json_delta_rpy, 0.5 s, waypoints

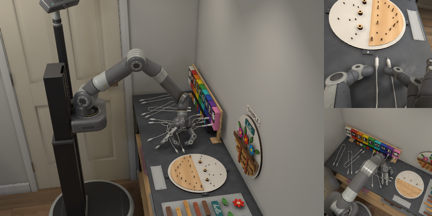R 601 -207 883, -9 -60 -79, -99 1 11, 22, tips 0 -24 158, 30 125 157, 0 21 160, -30 123 159. Base. Camera 215 -1890 2144, 13 85 -50, 99 -16 -1

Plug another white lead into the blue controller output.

{"arm": {"position": {"x": -0.3, "y": -11.6, "z": -26.2}, "rotation": {"roll": 0.0, "pitch": -0.1, "yaw": 0.4}, "thumb": {"thumb_x": 0.0, "thumb_y": 0.0, "thumb_z": -0.4}, "index": {"index_x": 0.0, "index_y": -0.1, "index_z": 0.1}, "middle": {"middle_x": 0.0, "middle_y": -0.1, "middle_z": 0.1}, "ring": {"ring_x": 0.0, "ring_y": 2.2, "ring_z": -1.8}}, "base": {"forward": 0.2, "left": 0.0, "turn_left": 0.0}}
